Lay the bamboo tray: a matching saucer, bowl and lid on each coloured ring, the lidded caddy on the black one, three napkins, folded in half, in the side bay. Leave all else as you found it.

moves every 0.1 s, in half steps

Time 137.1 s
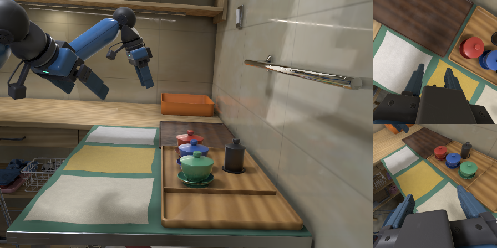C512 R448523449540557572588500452094e367531444 L470530557534593515539500408046e380515555

hold
hold
hold
R501500502 L501502502
R497502511498498501500 L495502508500496500500
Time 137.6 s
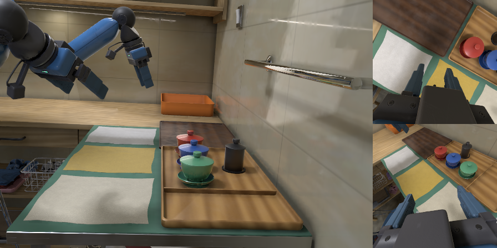C512 R448523449540557572588500452094e367531444 L470530557534593515539500408046e380515555

R495508524496496500496 L490506515500490500500
R497514539494494501500 L487514524500484500500
R500518551492494502492 L484520533500480500500
R499524566489492502500 L483524538498476501500
R499528577488488503495 L482524541498476501500
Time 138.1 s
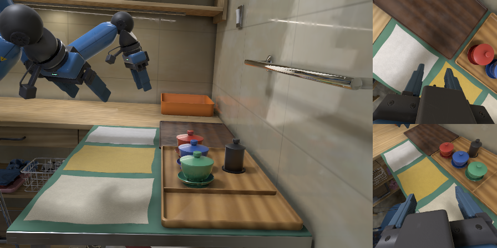C512 R447527461535563570590498457086e364531448 L466535564531593520554500416046e377517557

R497530585486488504500 L481524542500476500500
R497532588486488504496 L480522540500474500500
R497532588485486502500 L480522540500474500500
R498534590485486502495 L481524539500474500500
R498534590486488504500 L481526539500476500500
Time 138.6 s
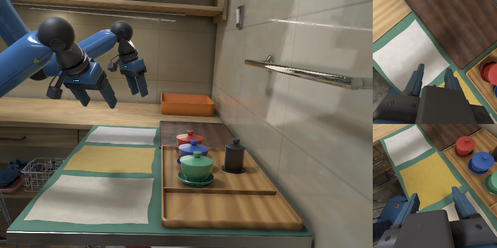C512 R447536486524573564595496469072e363532454 L461541575526593526573500431046e373520560

R498532590486488504495 L482524541498476501500
R498532590486488504500 L481524539498474501500
R499532589486488504496 L480524540500474500500
R499532589486486504500 L480524540500476500500
R499532589486486504495 L481522539500476500500
